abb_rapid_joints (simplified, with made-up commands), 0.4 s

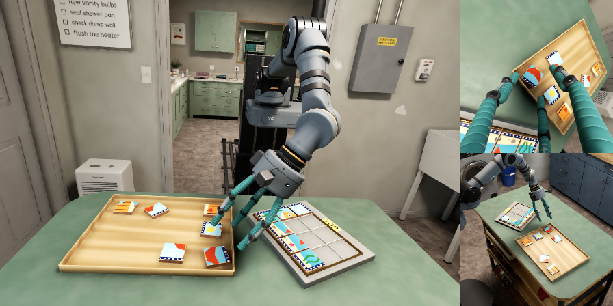R joints 19 -21 56 89 142 -52 50, 648 -193 99, 7 -55 -83, 11 -82 56, 76. Torso joints 868. Base. Camera 1117 -240 475, -93 6 -37, 4 100 6
MoveAbsJ [18.6,-21.5,56.3,89.2,141.9,-52.4,50.3], v10, fine, tool0;
g_MoveTo 75.9;
Set_torso [868.4];
Set_base [0.0,0.0,0.0];

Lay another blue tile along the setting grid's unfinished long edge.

MoveAbsJ [24.6,-16.3,63.0,78.4,142.6,-55.3,46.8], v300, fine, tool0;
